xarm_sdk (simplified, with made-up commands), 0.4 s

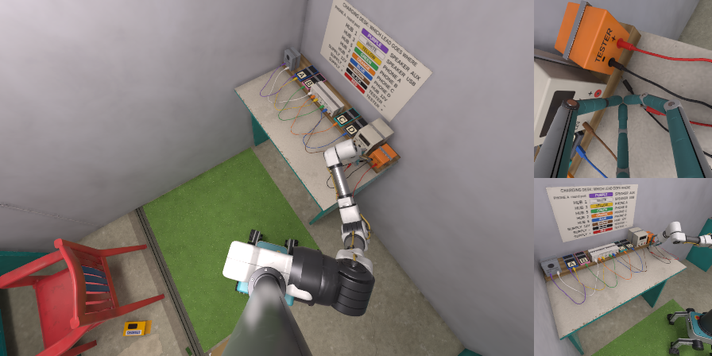R 674 -353 66, 39 -44 -81, -53 61 -59, 3, tips 0 -8 200, 7 4 199, -7 4 199. Base. Camera 30 -2 1142, 35 10 -93, 24 -97 -1
arm.set_servo_cartesian([674.2, -353.2, 66.1, -144.2, 0.3, -138.8])
arm.set_gripper_position(16)
arm.move_thumb(0.0, -7.9, 199.6)
arm.move_index(7.1, 3.8, 199.2)
arm.move_middle(-7.2, 4.0, 199.2)
base.move(0.0, 0.0, 0.0)

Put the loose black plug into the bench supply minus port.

arm.set_servo_cartesian([676.1, -358.7, 12.3, -145.2, -0.2, -140.5])
arm.move_thumb(0.0, -7.8, 199.6)
arm.move_middle(-7.3, 3.9, 199.3)
